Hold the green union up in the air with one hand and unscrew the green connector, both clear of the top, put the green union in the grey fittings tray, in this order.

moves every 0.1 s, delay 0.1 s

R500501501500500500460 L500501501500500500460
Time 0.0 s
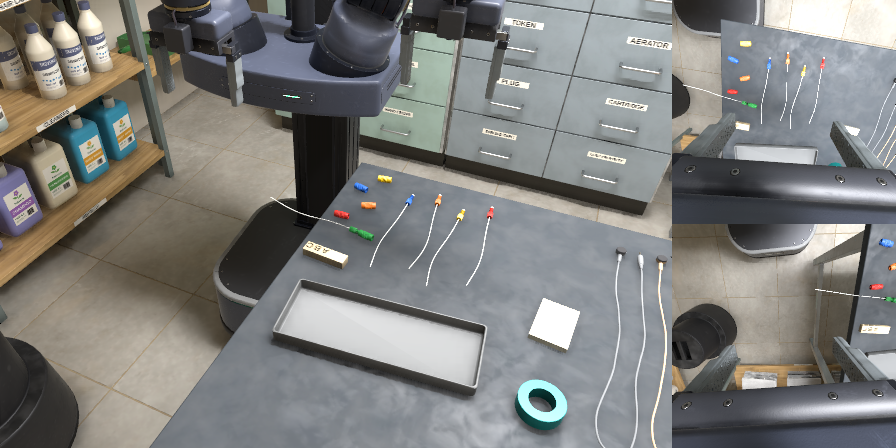C541 R451603446500600500594500466110e427511513 L542592433500600500594500466110e549504505

R498499501501503499460 L498504500501497500460
R496495502503509496460 L495510499502493501460
R492491502505516493460 L491517498503488501500
R490488502507522491460 L488524498505484501460
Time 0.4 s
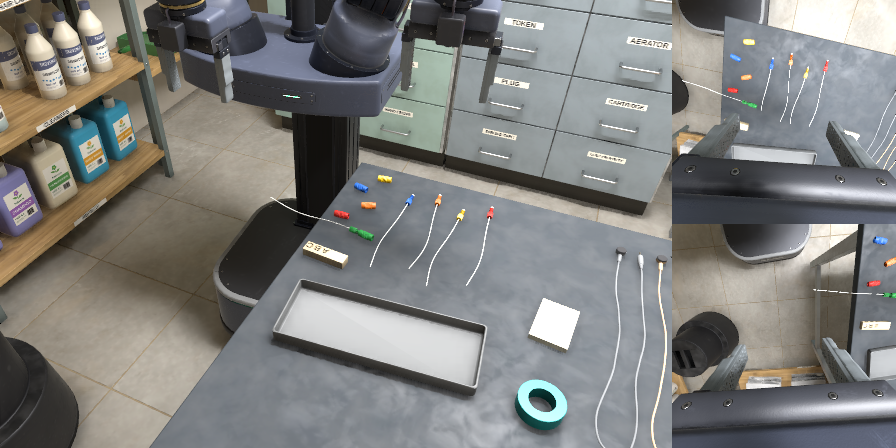C541 R449601447505600504589497454071e425511513 L540596433499600503597502475086e548505502

R489485503508526489460 L486528497506481502460
R488484503509527489460 L485530496506479502460
R488484502509527489500 L485529496505479502466
R488484501509527489500 L485529496505480502500
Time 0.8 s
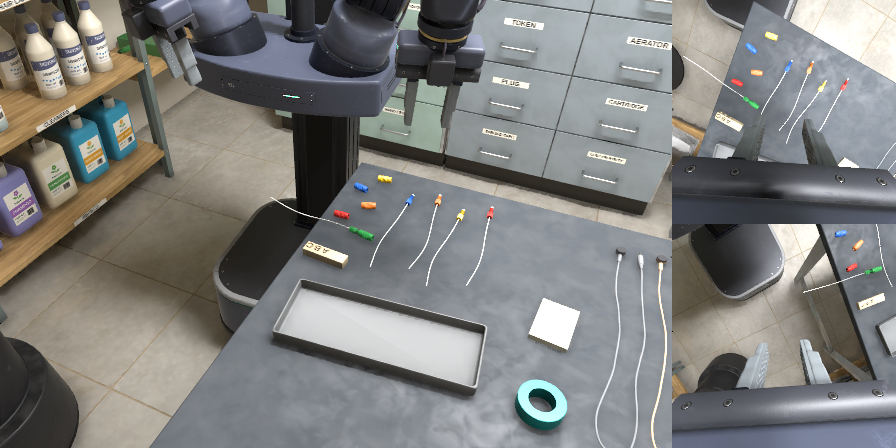C541 R445594447524597511564493424024e419511514 L534608431494599511600505505028e546508490

R488484502508527489500 L485529497506480502500
R488484502508527489500 L486529497506480502500
R488484501509527488500 L486529496506479502500
R488484500509526488500 L485528496505479502500
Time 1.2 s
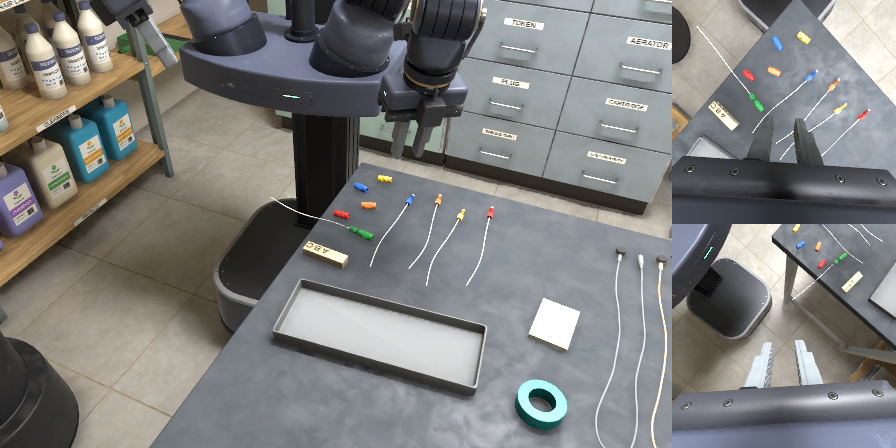C541 R440587448543590509528496404024e413510516 L528620429487598517594506534023e543513479

R488483500508527489500 L484529495505480502500
R488483501508527489500 L485528496505480502500
R487483500509527489500 L485529496506479502500
R487483499509526489500 L485529495506479502500
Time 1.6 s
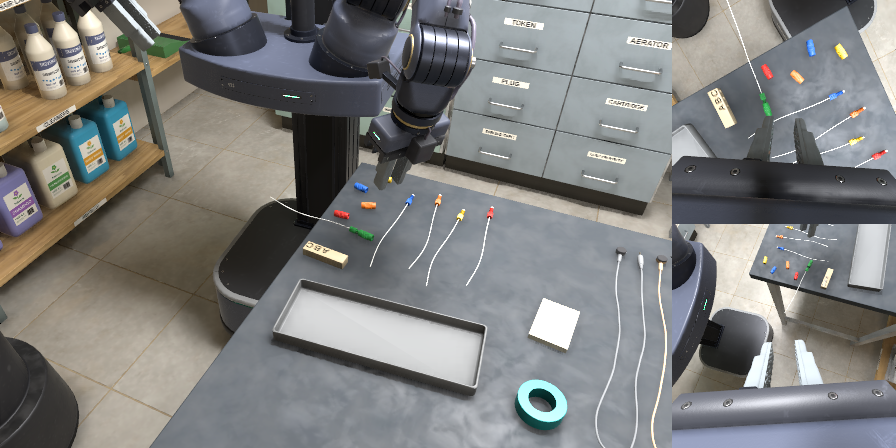C541 R434580447559581500489507401024e408509521 L521632426479596520579504561023e540520469

R488483499508526489500 L486529495506480502500
R488485499508525489500 L487527496505481502500
R490488499506521491500 L488521497504485502500
R492491500504515494500 L491515498502489502500
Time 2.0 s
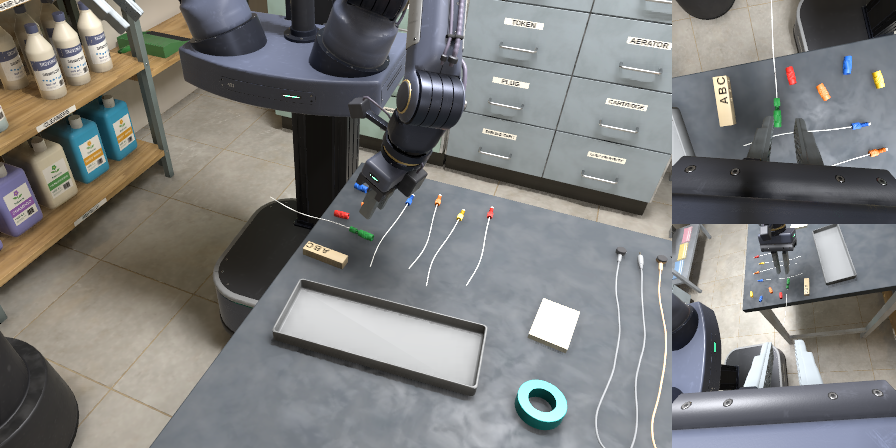C541 R429574446568572486458522412024e405507527 L516643424471593522560500580023e538528461

R496495501503508497500 L495509499501494501500
hold
L500501500500499500500
hold
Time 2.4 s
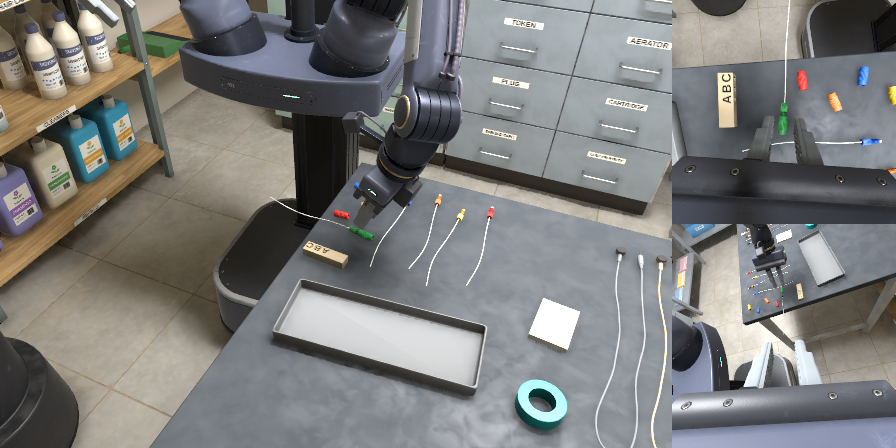C541 R428572446569571483452526416024e405507529 L515645424469593521555500583023e538529459

R500500501
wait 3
L500501502
hold
hold
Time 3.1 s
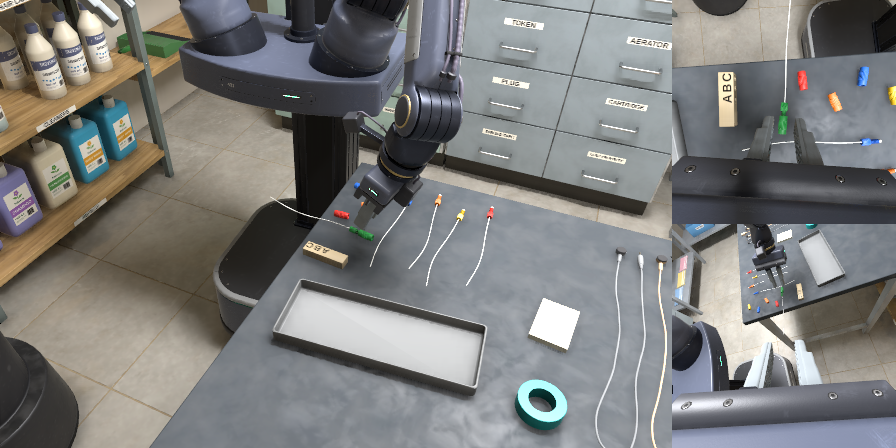C541 R428572446569571483452526416024e405507529 L515645424469593521555500583023e538529459

L500501501
L500506500
L501512500
L501516500
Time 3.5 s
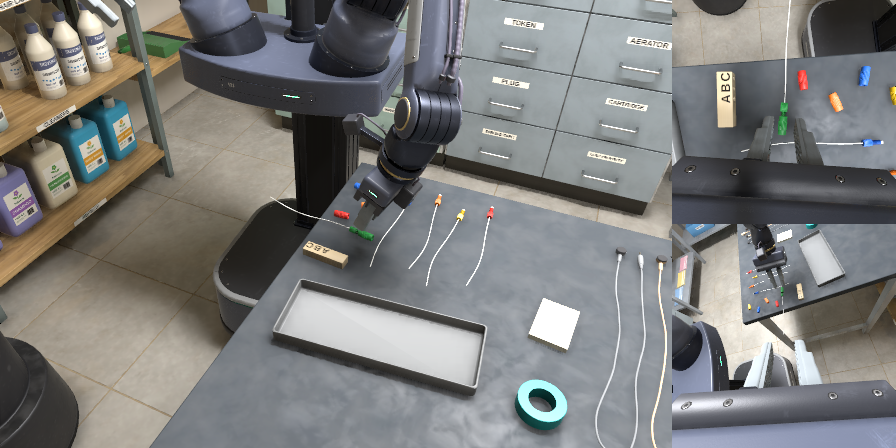C541 R428572446569571483452526416024e405507529 L515648424469593521555500584023e538531458

L500517501
L500514501499501500500
L500510501
L500505500
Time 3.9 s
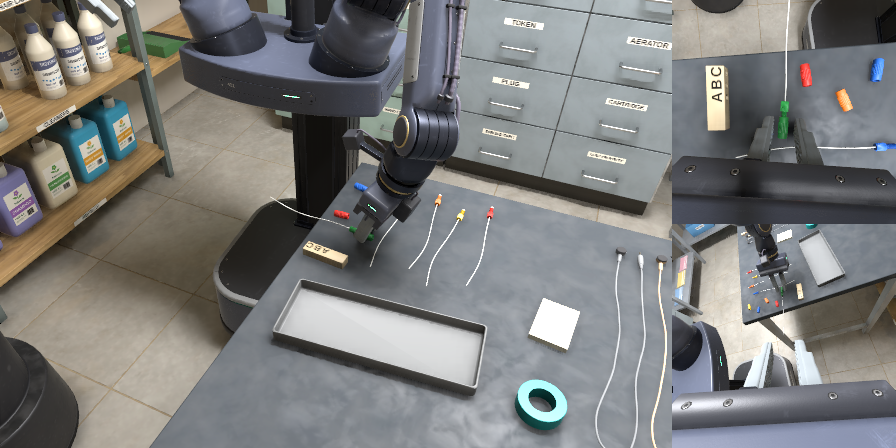C541 R428572446569571483452526416024e405507529 L515653424469593521556500583023e538534455

hold
L500501501
L500501501500500500477
hold
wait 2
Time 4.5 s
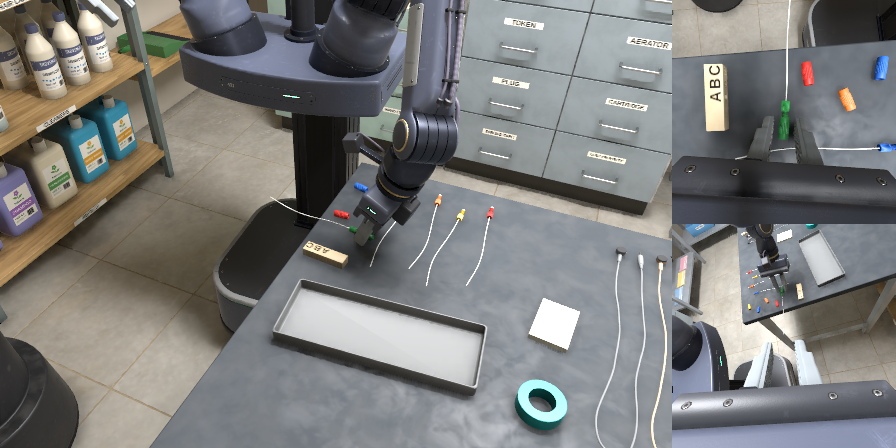C541 R428572446569571483452526416024e405507529 L515654424469593521556500583019e538535455

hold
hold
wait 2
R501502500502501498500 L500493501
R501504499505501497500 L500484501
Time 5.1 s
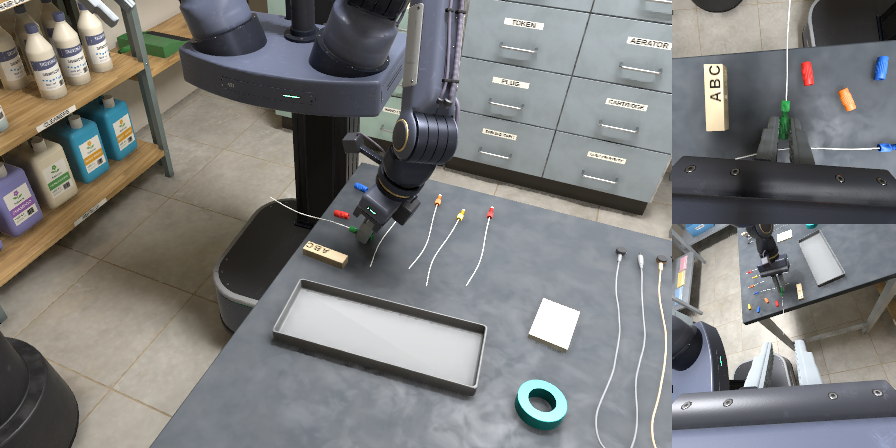C541 R428572446569571483452526416024e405507528 L515654424469593521556500583011e538534455

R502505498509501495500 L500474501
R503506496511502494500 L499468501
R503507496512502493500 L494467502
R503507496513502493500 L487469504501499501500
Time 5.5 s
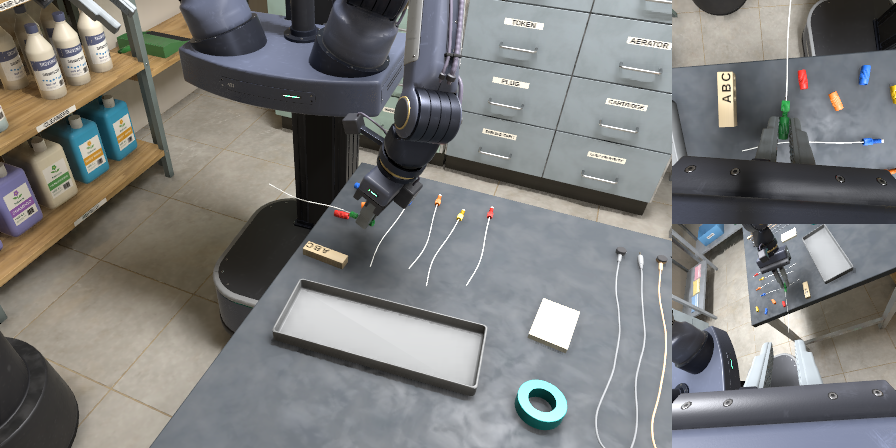C541 R429574444573567491453541422024e404510520 L514642424469593520556500583012e538526462

R502507496513501493500 L479474506
R503506496513501492500 L475476507501499501500
R503506496513502492500 L473477508501499502500
R503506496512502493500 L472477507501498502500
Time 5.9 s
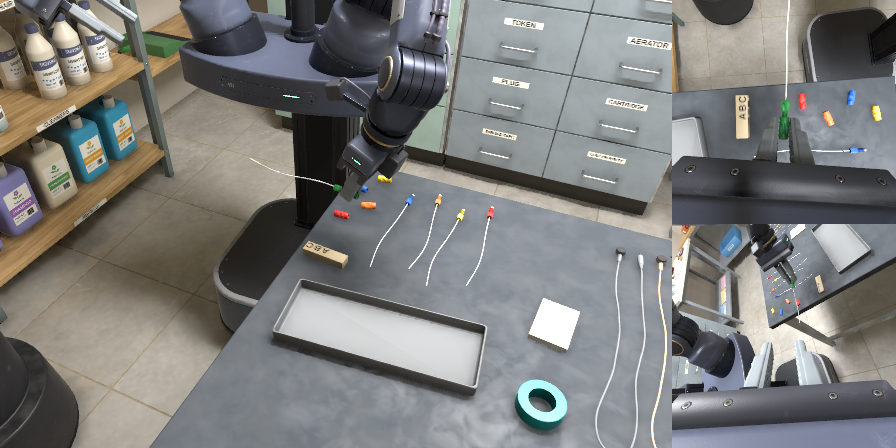C541 R430577442580560502457560433024e403516511 L505631426468592521554500584011e535520468

R503506495512502493500 L472477508501498502500
R502506495512502493500 L472477507
R503506496513502493500 L472477507501499502500
R503506496513502493500 L472476507501498502500
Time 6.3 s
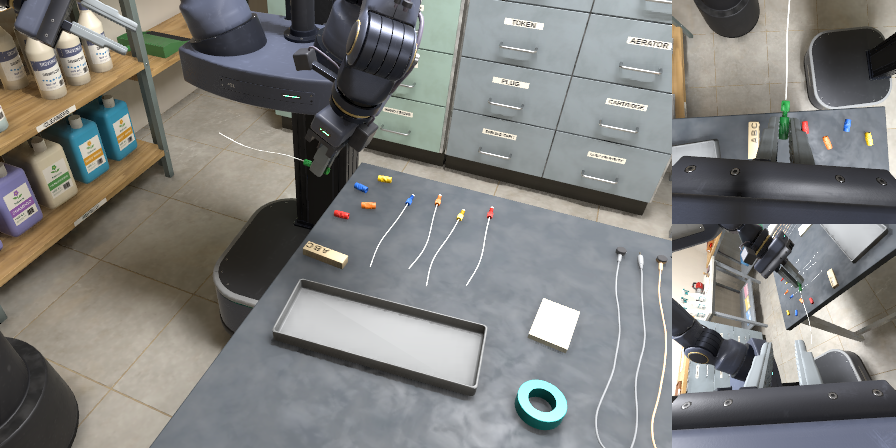C541 R431579440586551509462575446024e402523503 L494621428465591521553500585011e532515472

R503506495513502493500 L473477508
R502506495513502493500 L472476508501499501500
R503506496512501493500 L472477508501499502500
R505505497512501493500 L472477507501498502500
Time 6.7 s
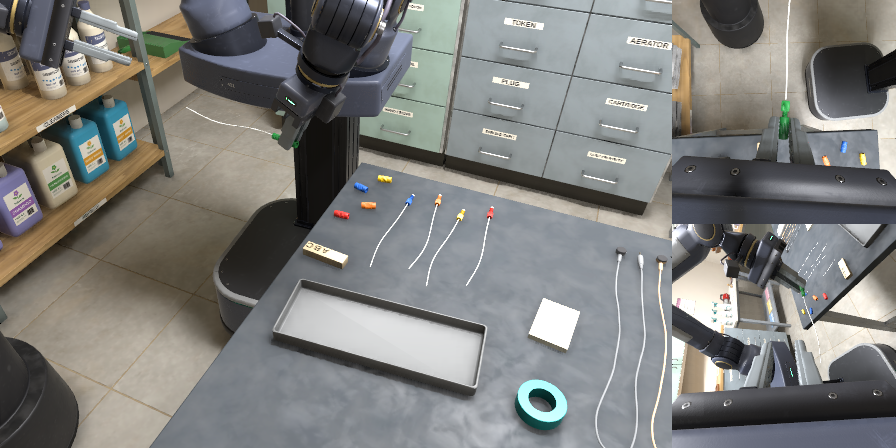C541 R432581437591539516468587463024e400530497 L482611431463590522551500586011e530512477

R507506498513502493500 L472477508501498502500
R508506499512502493500 L473477508
R510507501512502493500 L472477507501499502500
R511506502513502493500 L472477507501499502500
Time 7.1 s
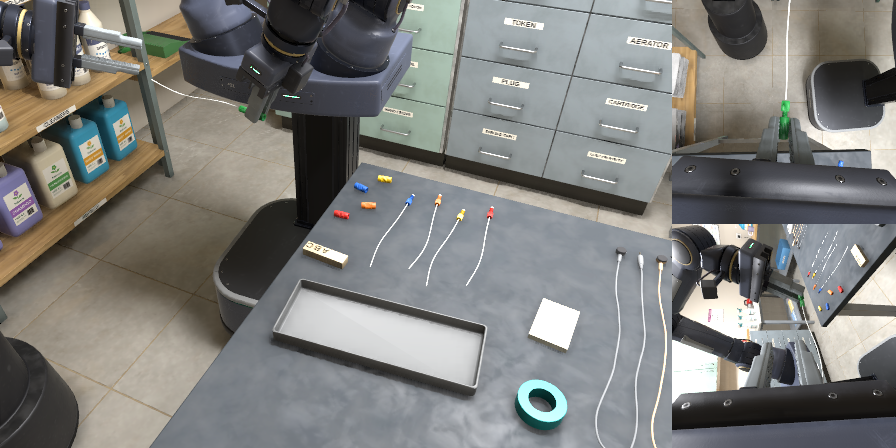C541 R435583436594527520477595480024e399536493 L470601434461589522549500587011e527510480

R512506503513502493500 L474479507501499502500
R513506503513502493500e503508493 L476480507
R512506503512502493500e503508493 L482485505501499501500
R513507503512501493500 L487490504
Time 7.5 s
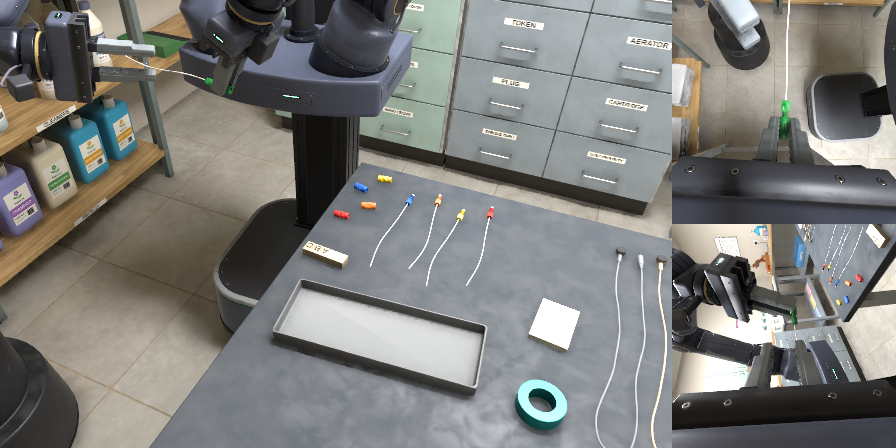C541 R440586437597513521487599500024e400539490 L459592436458588523548500588011e525509482

R512507503512501493500e495510496 L494495503500499501500
R511506503511502494500e491508499
R509504503508502495500e493506500
R506503502506501497500
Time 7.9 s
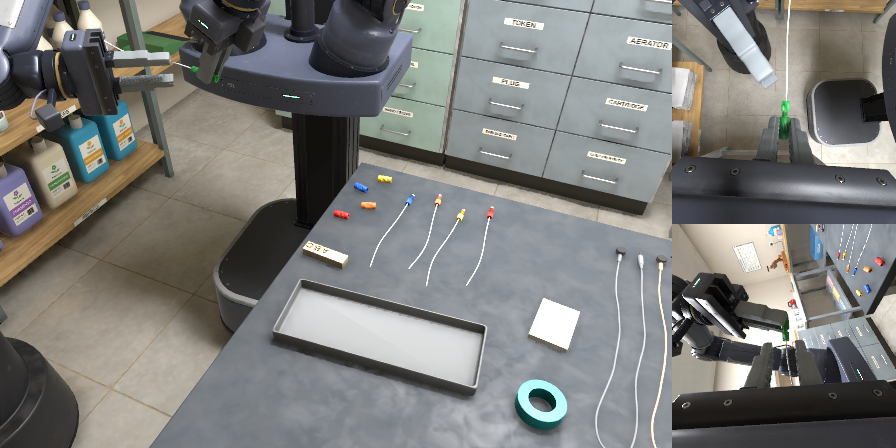C541 R445588438598501520496599517024e398543489 L457590437457588522547500588011e524509482

hold
R501501501
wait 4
R500501502
hold
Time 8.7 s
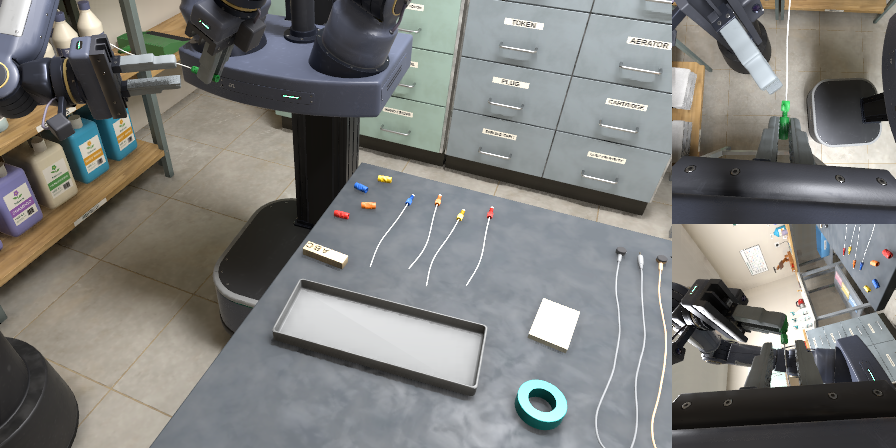C541 R446589438598498519498598520024e398543489 L457590437457588522547500588011e525509482

hold
hold
R505500502
R510500503
R514500504501499500500
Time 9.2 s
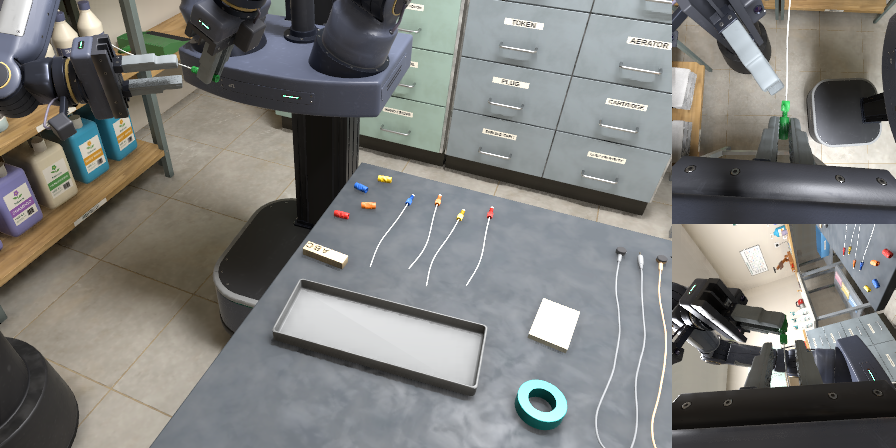C541 R448589439598498519498598520024e399542489 L457590437457588522547500588011e525509482

R514500504501499501500
R512500503
R509500503500500501475
hold
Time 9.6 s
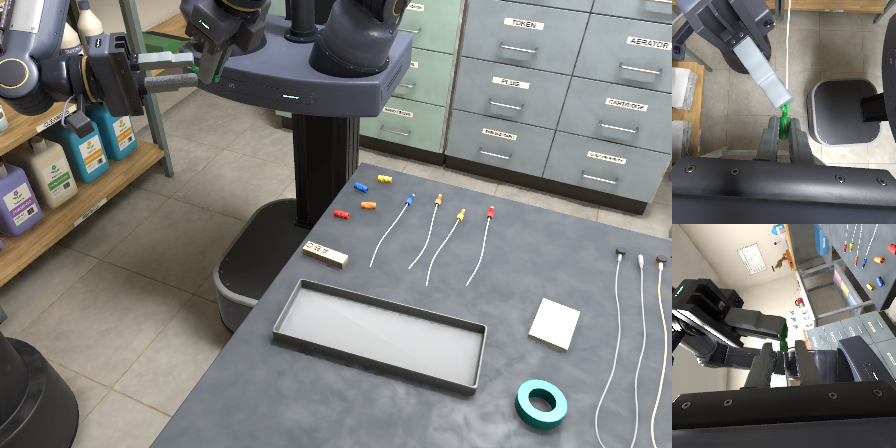C541 R453589440598499520497598521024e401541489 L457590437457588522547500588011e525509482

hold
hold
hold
hold
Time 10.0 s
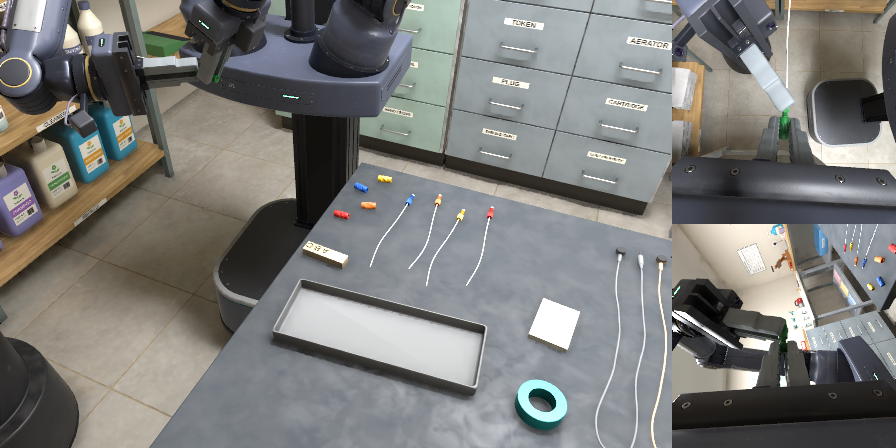C541 R453589440598499520497598521008e401541489 L457590437457588522547500588011e524509482

R501501501498500500500
R501501501491499505500
R501501501482497510500
R500501501471496516500 L500500501
R500502501464495520500 L500501501500500499500
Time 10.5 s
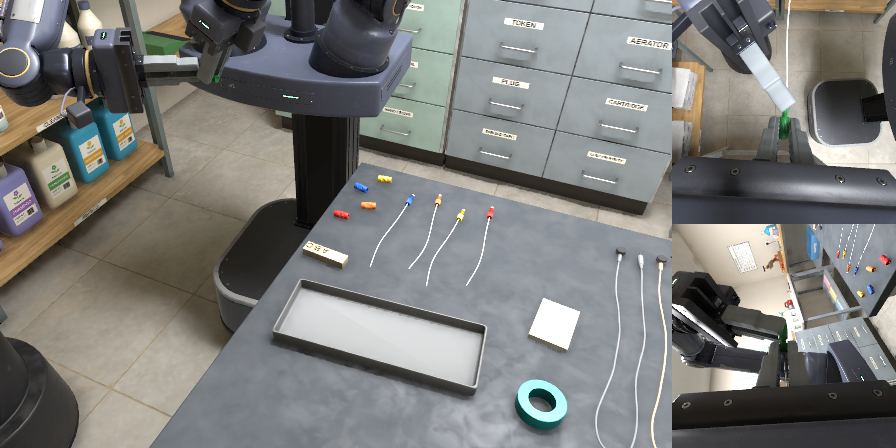C541 R453589440597512522487599503008e403535492 L457590437457588522547500589011e525509482

R500502501459494522500
R500502501457493523500
R500502501456493524500
R500501501456493524500
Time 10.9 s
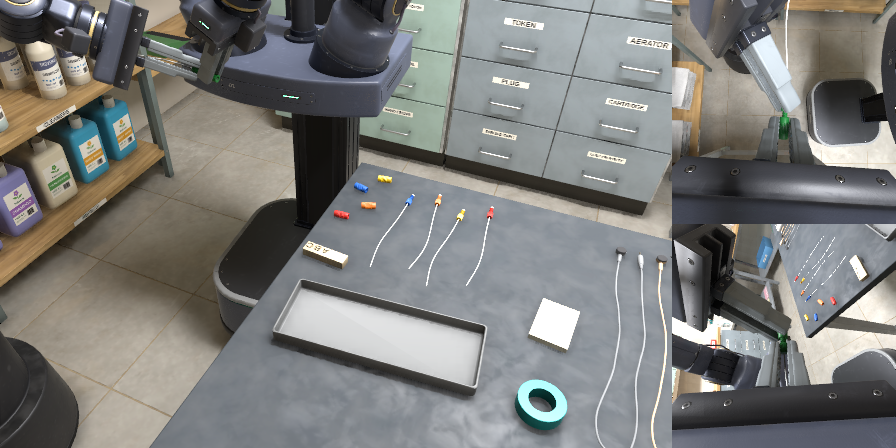C541 R453589440584553509460573445008e409519505 L457590437457588523547500588011e524509482

R500501500457493523500
R500501500456493523500
R500500500456493523500
R500500500457493523500
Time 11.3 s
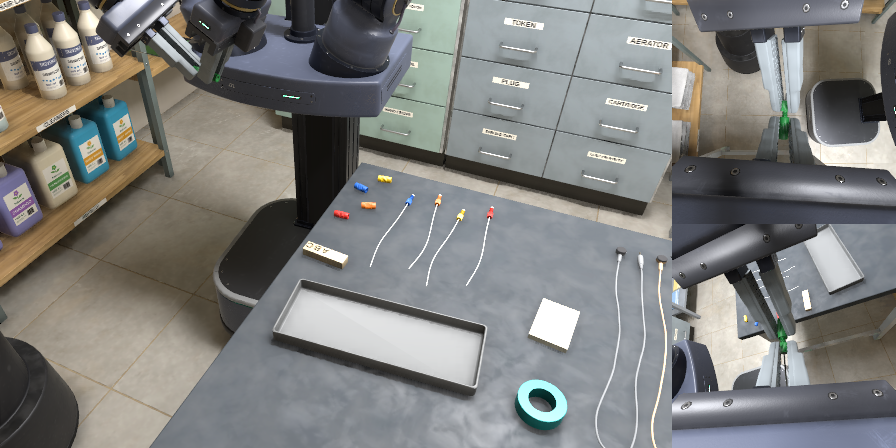C541 R452590439563573473452509413008e410507525 L457590437458588523547499588011e524509482

R500500501466494519500
R500500501475496514500
R501500500479496511500
R502500500480496510500
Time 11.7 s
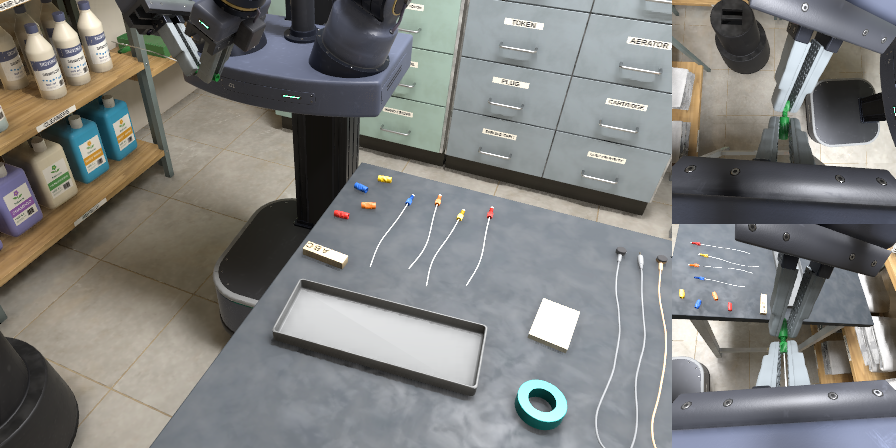C541 R452590439547567443463457418008e405505534 L457590437458588523547499588011e524509482

R501501501484497509500
R501502502487497507500
R501502502490497506500
R501501501490498505500
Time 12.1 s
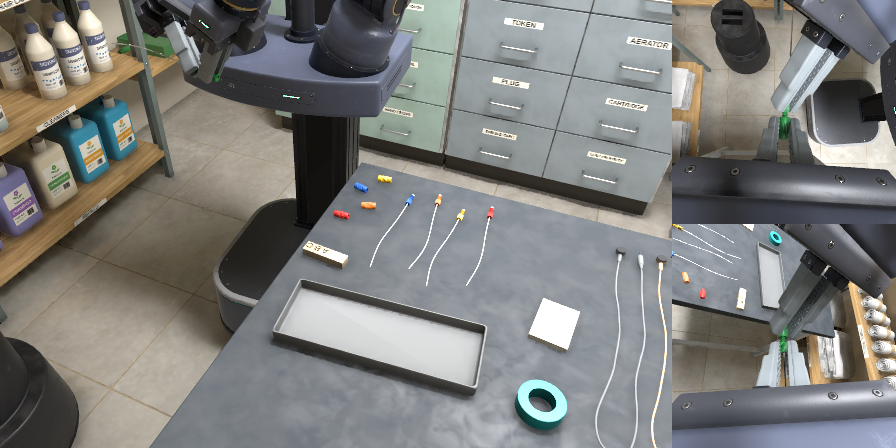C541 R452590439541558430473434430008e391511532 L457590437458588523547499588011e524509482

R502501501490498505500
R501501501490498505500
R501500501490498505500
R501500501490498505500
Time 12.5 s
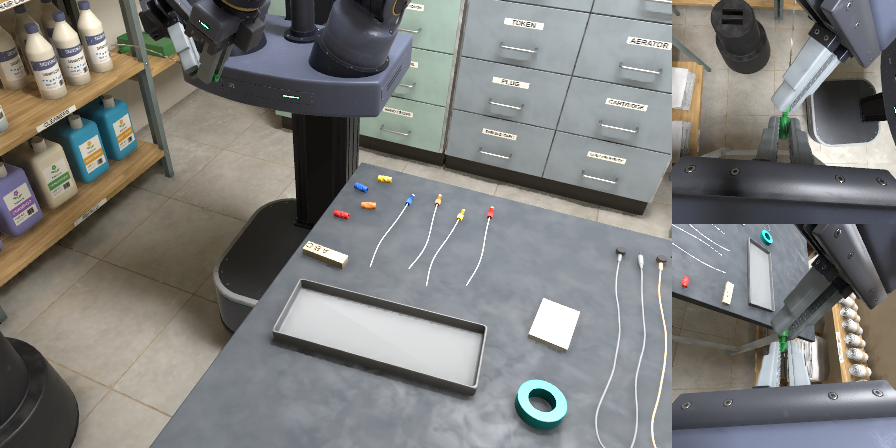C541 R452589438538549422480422441008e380519529 L457590437458588523547500588011e524509482

R501501501483497509500
R501501500471495516500
R500500500462493521500
R501499500458493523500
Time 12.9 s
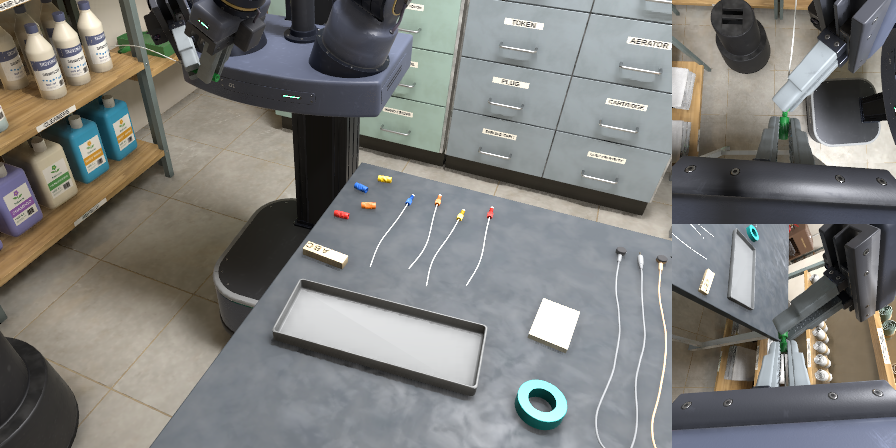C541 R452589438536528411498405470008e371534519 L457590437458588523547500588011e524509482

R501499501456493524500
R501499501456493524500
R501499501456494524500
R502499502457494524500
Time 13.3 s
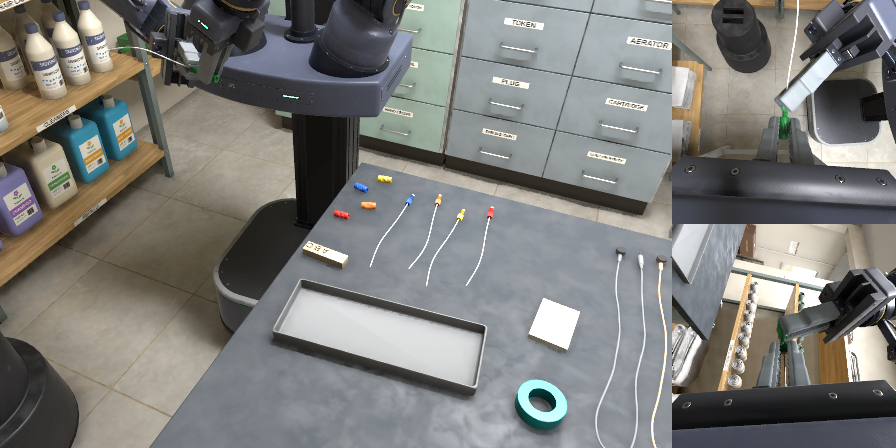C541 R452588438543482412530411533008e365556507 L457590437458588522546500589011e524509482

R502499502455494525500
R502499503456494524500
R502500503457494524500
R502500503457494524500
